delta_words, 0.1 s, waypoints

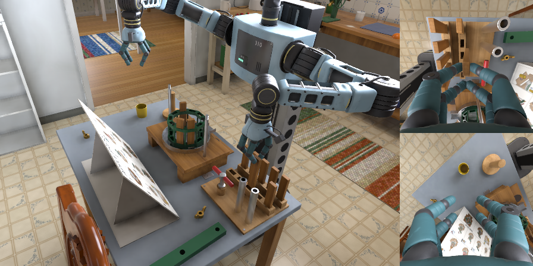R -238 442 1083, 0 100 0, 100 0 -4, 36, tips 19 -26 131, 19 26 131, -19 26 131, -19 -26 131. L 182 556 658, 0 100 0, -83 0 -56, 6, tips 19 11 130, 19 -11 130, -19 -5 128, -19 6 128. Base. Camera 734, 2 59 81, 100 -4 0

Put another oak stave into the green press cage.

R left 1 down 1 away 1 tipaway 0 open 2i500501500m500500500r500499500 L left 63 up 49 away 32 ccw 1 close 6t500484493i500525487m500518490r500482490 B500500500
